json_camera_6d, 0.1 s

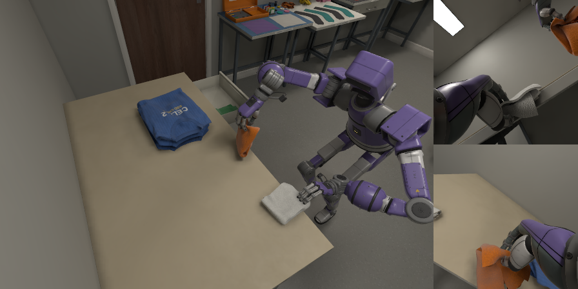R 132 -76 1078, -2 68 73, -88 34 -34, 8, tips 11 36 123, 22 59 125, 4 60 125, -13 56 122. L 349 225 1029, -82 57 -4, 31 51 80, 27, tips 15 -28 123, 21 -70 125, 4 -72 125, -13 -70 122. Base. Camera 1697, 2 -69 -73
{"right": {"position": [0.132, -0.076, 1.078], "rotation": [0.480, 0.644, -0.595, -0.877, 0.341, -0.339], "gripper": 0.008, "thumb": [0.011, 0.036, 0.123], "index": [0.022, 0.059, 0.125], "middle": [0.004, 0.060, 0.125], "ring": [-0.013, 0.056, 0.122]}, "left": {"position": [0.349, 0.225, 1.029], "rotation": [-0.478, -0.646, 0.596, 0.311, 0.510, 0.802], "gripper": 0.027, "thumb": [0.015, -0.028, 0.123], "index": [0.021, -0.070, 0.125], "middle": [0.004, -0.072, 0.125], "ring": [-0.013, -0.070, 0.122]}, "base": [0.000, 0.000, 0.000]}

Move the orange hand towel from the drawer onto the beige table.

{"right": {"position": [0.132, -0.076, 1.077], "rotation": [0.479, 0.645, -0.595, -0.877, 0.340, -0.338], "gripper": 0.000, "thumb": [0.017, 0.055, 0.116], "index": [0.021, 0.049, 0.121], "middle": [0.004, 0.053, 0.123], "ring": [-0.013, 0.054, 0.121]}, "left": {"position": [0.350, 0.224, 1.029], "rotation": [-0.478, -0.646, 0.595, 0.311, 0.509, 0.802], "gripper": 0.032, "thumb": [0.015, -0.024, 0.124], "index": [0.021, -0.071, 0.125], "middle": [0.004, -0.071, 0.126], "ring": [-0.013, -0.068, 0.122]}, "base": [0.000, 0.000, 0.000]}
